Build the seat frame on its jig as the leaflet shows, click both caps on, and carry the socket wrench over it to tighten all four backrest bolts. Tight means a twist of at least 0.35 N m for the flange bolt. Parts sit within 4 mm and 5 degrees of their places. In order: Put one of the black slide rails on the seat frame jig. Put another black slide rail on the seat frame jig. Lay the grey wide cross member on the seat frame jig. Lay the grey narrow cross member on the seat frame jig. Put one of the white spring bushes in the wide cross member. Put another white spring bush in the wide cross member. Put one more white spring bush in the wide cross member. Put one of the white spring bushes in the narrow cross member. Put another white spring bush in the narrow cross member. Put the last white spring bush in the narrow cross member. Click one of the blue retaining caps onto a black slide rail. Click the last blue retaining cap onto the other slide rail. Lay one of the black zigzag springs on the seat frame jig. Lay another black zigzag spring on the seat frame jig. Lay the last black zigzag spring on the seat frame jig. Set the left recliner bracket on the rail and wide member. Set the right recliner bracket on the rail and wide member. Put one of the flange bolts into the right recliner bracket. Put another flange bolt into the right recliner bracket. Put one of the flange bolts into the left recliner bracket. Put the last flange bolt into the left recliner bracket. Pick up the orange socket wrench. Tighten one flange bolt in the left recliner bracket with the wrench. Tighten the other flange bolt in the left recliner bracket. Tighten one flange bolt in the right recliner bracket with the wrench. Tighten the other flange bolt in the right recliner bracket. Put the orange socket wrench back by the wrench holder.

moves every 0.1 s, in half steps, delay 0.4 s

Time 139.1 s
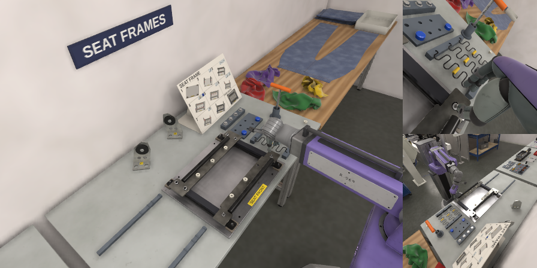C542 R569721464499600499548501588032t515524622i524571623m506571623r492531578l482532570e576668420

R593512602
R594516604
R594522604
R590526601
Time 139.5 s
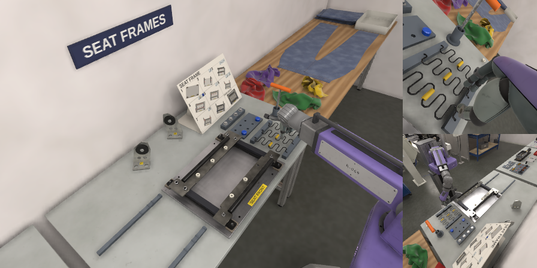C542 R588722485499600499548501588032t515524622i524571623m506571623r492531578l482532570e590669438

R589532599
R588536598
R582538592
R575540582
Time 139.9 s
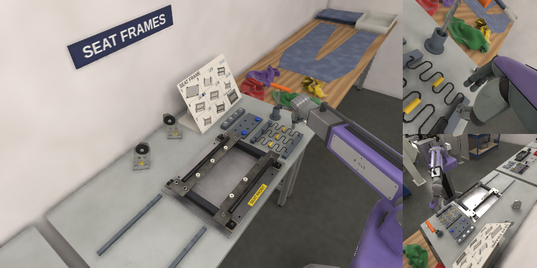C542 R609725508499600499548501588032t515524622i524571623m506571623r492531578l482532571e605672457

R558534564
R543526549
R523514526
hold
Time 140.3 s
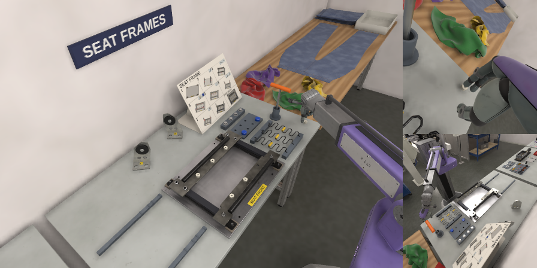C542 R626733528499600499548501588032t515524622i524571623m506571623r492531578l482532571e619678475

hold
hold
hold
hold
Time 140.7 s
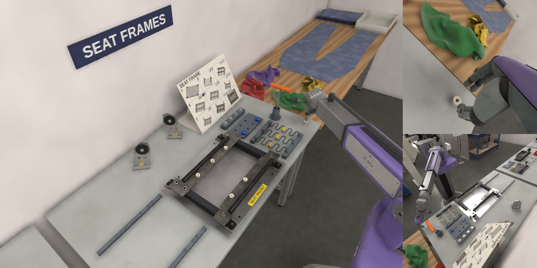C542 R634738536500600500548501588032t515524622i524571623m506571623r492531578l482532571e627683486

R498500496
hold
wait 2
R500520500
R498540501499500498500
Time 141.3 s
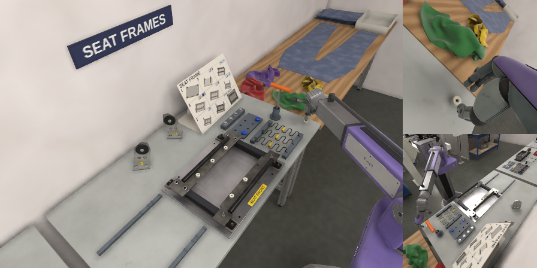C542 R634738536500600500548500588032t515524622i524571623m506571623r492531578l482532571e627683485

R498544501
R499532498
R501516497
hold
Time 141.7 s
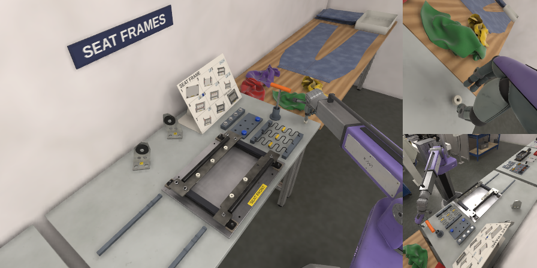C542 R634738536500600500548500588032t515524622i524571623m506571623r492531578l482532571e626685485

hold
R499498498
hold
Rt500504500i500495500m500496500
